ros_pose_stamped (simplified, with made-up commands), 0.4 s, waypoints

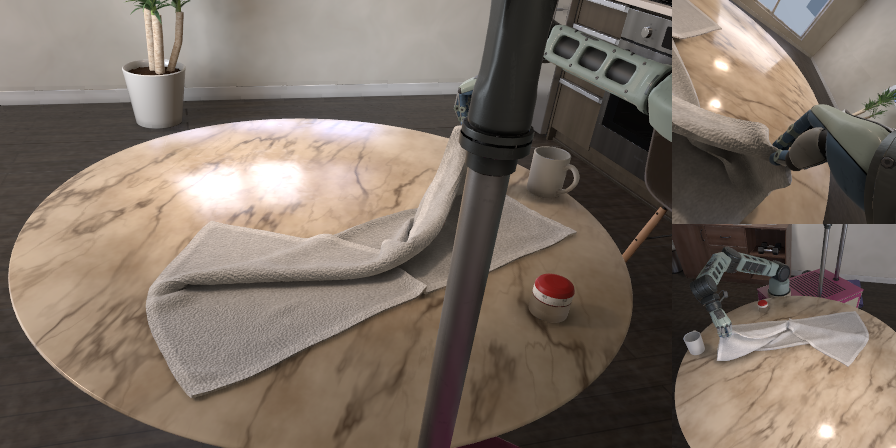R 873 484 910, 0 1 -100, -11 99 1, 2, tips 13 30 105, 17 44 106, 7 45 106, -11 39 103, -23 40 92. Camera -310 122 1337, 75 43 -50, 52 -85 5
pose: {position: {x: 0.8734, y: 0.4841, z: 0.9099}, orientation: {x: -0.055, y: 0.998, z: 0.004, w: 0.000}}
gripper: {position: 0.0016}
thumb: {thumb_x: 0.0128, thumb_y: 0.0302, thumb_z: 0.1054}
index: {index_x: 0.0174, index_y: 0.0436, index_z: 0.1058}
middle: {middle_x: 0.0073, middle_y: 0.0452, middle_z: 0.1063}
ring: {ring_x: -0.0108, ring_y: 0.0391, ring_z: 0.1029}
little: {little_x: -0.0228, little_y: 0.0398, little_z: 0.0920}

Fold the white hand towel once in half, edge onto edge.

pose: {position: {x: 0.8714, y: 0.3932, z: 0.9056}, orientation: {x: -0.031, y: 1.000, z: 0.004, w: 0.001}}
gripper: {position: 0.0000}
thumb: {thumb_x: 0.0181, thumb_y: 0.0685, thumb_z: 0.0837}
index: {index_x: 0.0160, index_y: 0.0236, index_z: 0.0957}
middle: {middle_x: 0.0043, middle_y: 0.0332, middle_z: 0.0999}
ring: {ring_x: -0.0104, ring_y: 0.0379, ring_z: 0.1023}
little: {little_x: -0.0226, little_y: 0.0406, little_z: 0.0920}
